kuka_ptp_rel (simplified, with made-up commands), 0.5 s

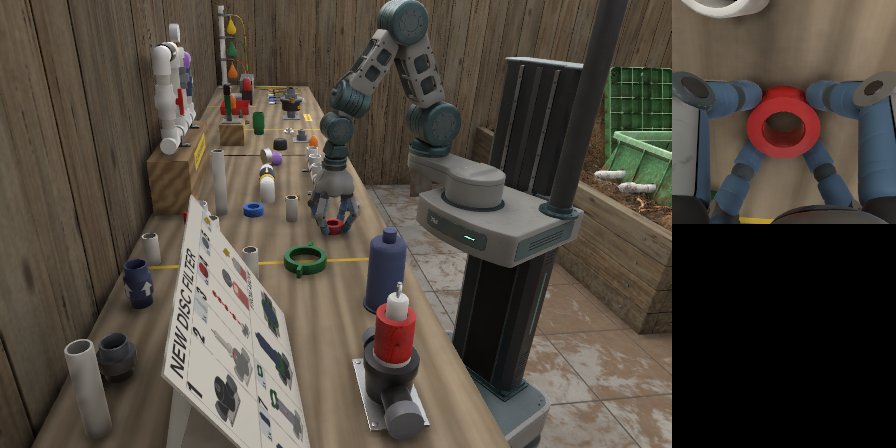R joints 90 -74 18 137 0 25 -130, 319 -242 22, 0 0 -100, -41 91 0, 55, tips 0 -37 158, 37 0 158, 0 36 158, -37 0 158. Torso joints 578. Base. Camera 990 677 558, -54 -73 -43, -81 58 4

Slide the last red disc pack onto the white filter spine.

PTP_REL {A1 -1.30, A2 -0.85, A3 -4.53, A4 -0.11, A5 0.05, A6 4.42, A7 0.36}
GRIP(37.7)
SET_thumb({thumb_x 0.0, thumb_y 6.7, thumb_z -2.6})
SET_index({index_x -11.0, index_y 0.0, index_z -4.5})
SET_middle({middle_x 0.0, middle_y -11.8, middle_z -4.5})
SET_ring({ring_x 8.9, ring_y 0.0, ring_z -4.1})
